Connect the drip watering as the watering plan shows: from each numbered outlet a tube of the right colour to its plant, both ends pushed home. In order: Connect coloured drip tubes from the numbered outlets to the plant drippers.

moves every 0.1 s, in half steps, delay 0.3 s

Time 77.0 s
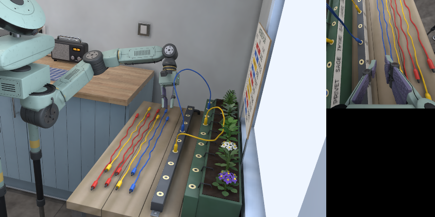C524 R520636569502590456408518533021e432603601

R504524505542484499500e509492489
R502520499520494498500e509512501
R502512499
R500506500500500500500
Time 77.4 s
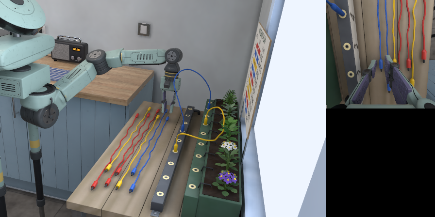C524 R520643573500600495403501523021e435600597

hold
hold
R502506499500500500497
R502512499
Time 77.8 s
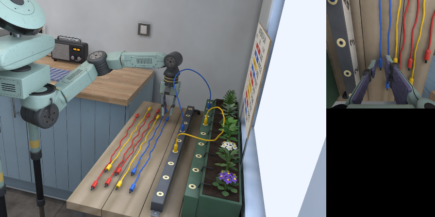C524 R520645573500600500402500522021e435602598

R502520499500498500500
R500524500
R500526500
R500526500
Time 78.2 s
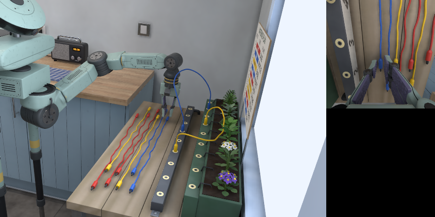C524 R521647573500600500402500521018e436603598

R500522500
R501516502500500500482
R500508500
R500504500
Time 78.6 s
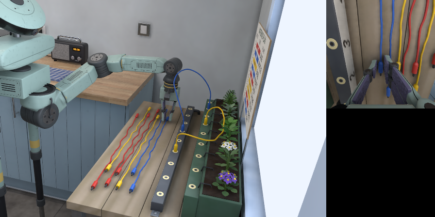C524 R521653573500600500402500521018e435606600

hold
hold
hold
hold
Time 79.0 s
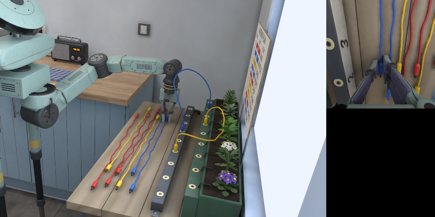C524 R521653573500600500402500521012e435606600

hold
R500502500
R500496500
R502486499493498498500
R506472498462492487500
R512464498431486474500
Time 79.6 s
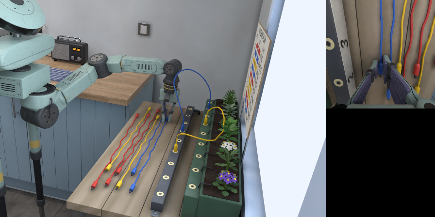C524 R521653573500600500402500521011e435606600

R517458501415480464500
R519456500412476461500
R523452501413472457500
R527450504416468454500
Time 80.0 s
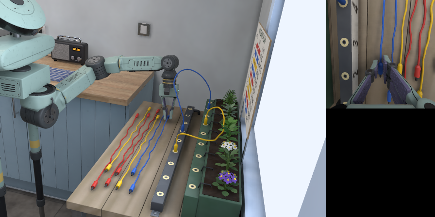C524 R522647572514594468402518511011e427617609

R530446507420464452500
R530442507422460454500
R530438509421454456500e450646487
R531438513419454459500e466634473
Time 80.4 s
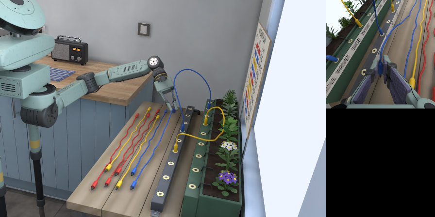C524 R528637573549550429414543471011e413646617

R532438515421458464500e486618463
R532440515421460471500e504596461
R530442516430464478500
R530444516439470486500
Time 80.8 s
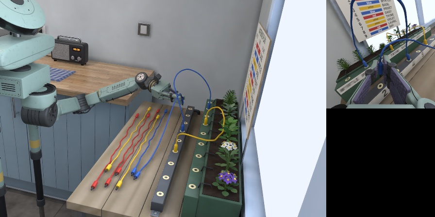C524 R534624575578490438444533424011e406673613

R530448514453474496500
R530452514465472503500e503360547
R528458514478464511500e507330540
R530464516489456518500e514314525
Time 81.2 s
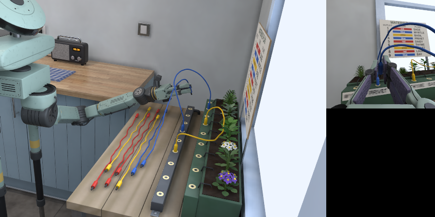C524 R542612578586456473468496405011e408672613

R530472516500450527500
R530476514509446533500e536328480
R534478514511448541500
R544486519511452547500e553354443
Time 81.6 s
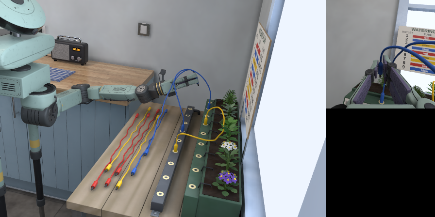C524 R548603582592462503496482402011e411636618

R552492523506464551500e556398444
R556500524498478553500e558444452
R558508523489492552500e555478463
R557514520483500545500e558506471
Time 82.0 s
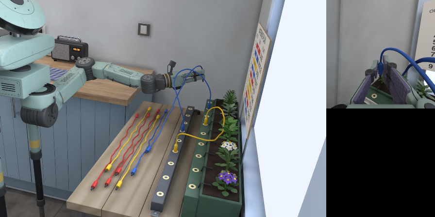C524 R556599586593488534534495406011e422608608

R547526514486504530500e550532486
R533542510e533540498
R517552507
R505558503500500500500
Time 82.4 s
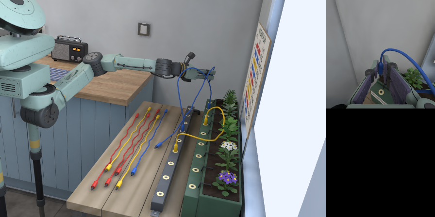C524 R568601591589523539540500408011e434608602

R500560500
R499560498
R500548500
R500536500
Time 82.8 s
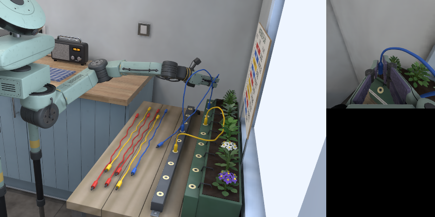C524 R571613592589526538539500408011e435616604

R500518500
R500508500
hold
hold
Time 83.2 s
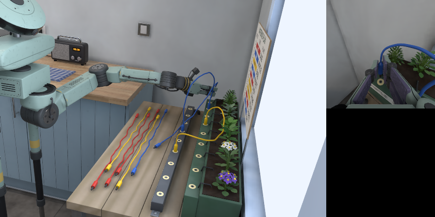C524 R571622592589526538539500408011e435620605

hold
R501500497
hold
R500500500
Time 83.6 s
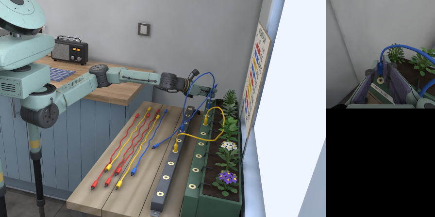C524 R571623592589526538539500408011e435620605

hold
hold
hold
hold
